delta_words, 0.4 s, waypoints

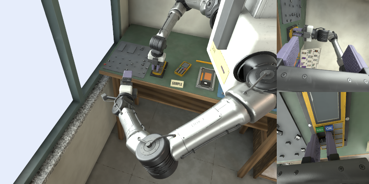R 117 891 1011, 0 100 0, 95 0 -33, 16. L -39 742 741, 9 0 100, 0 -100 0, 94. Base. Camera 1787, 1 74 67, 100 -1 0

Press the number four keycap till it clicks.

R right 7 up 7 near 3 B500500500
